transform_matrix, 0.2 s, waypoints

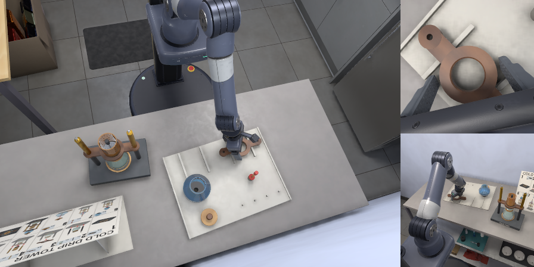R 584 116 28, 18 36 -91, 90 -44 1, 93. Base. Camera 878 -243 1103, -33 19 -92, 28 95 9
matrix: 0.397 0.899 0.183 0.584 0.823 -0.437 0.363 0.116 0.407 0.006 -0.914 0.028; gripper: 0.093
base: 0.000 0.000 0.000

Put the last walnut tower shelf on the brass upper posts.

matrix: 0.397 0.899 0.184 0.584 0.823 -0.437 0.363 0.116 0.407 0.007 -0.913 0.028; gripper: 0.054
